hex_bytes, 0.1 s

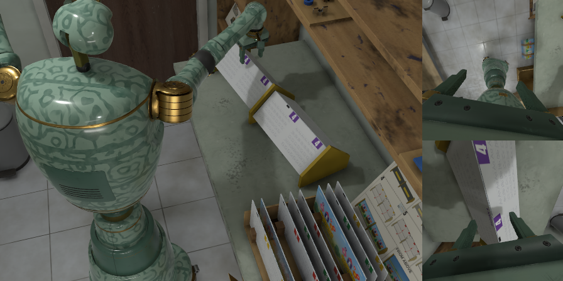R 135 1188 1500, -2 100 8, -89 2 -46, 71. L -429 962 1364, 0 100 0, 99 0 -16, 110. Base. Camera 1357, -1 74 67, 100 2 0

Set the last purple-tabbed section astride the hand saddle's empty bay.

806802809800800800000800800800800800800000800800800
